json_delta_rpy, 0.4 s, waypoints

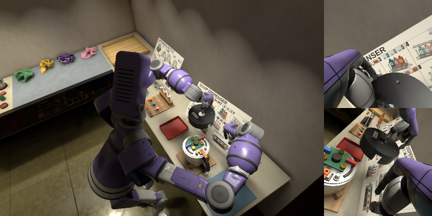R 482 -232 261, 0 0 -100, 17 98 0, 8, tips 15 31 124, 15 63 125, 7 43 74, -10 40 66. L 518 -8 271, 0 0 -100, -96 -27 0, 34, tips 15 -12 125, 15 -79 125, 7 -45 63, -10 -43 55. Base. Camera 2 -607 1151, 25 63 -74, 87 -48 -11

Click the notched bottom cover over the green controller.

{"right": {"position": {"x": 0.1, "y": 0.0, "z": -0.3}, "thumb": {"thumb_x": 0.1, "thumb_y": -0.4, "thumb_z": 0.0}, "index": {"index_x": -0.1, "index_y": -0.3, "index_z": -0.1}, "middle": {"middle_x": -0.1, "middle_y": 0.1, "middle_z": 0.2}, "ring": {"ring_x": 0.0, "ring_y": 0.0, "ring_z": -0.8}}, "left": {"position": {"x": 0.2, "y": 0.1, "z": 0.4}, "rotation": {"roll": 0.0, "pitch": 0.1, "yaw": 0.0}, "grip": 0.20, "thumb": {"thumb_x": 1.3, "thumb_y": -21.8, "thumb_z": -3.2}, "index": {"index_x": 2.4, "index_y": 21.4, "index_z": -4.0}, "middle": {"middle_x": 0.0, "middle_y": 0.0, "middle_z": -0.1}, "ring": {"ring_x": 0.0, "ring_y": 0.0, "ring_z": -0.1}}, "base": {"forward": -16.6, "left": -16.6, "turn_left": 0.1}}
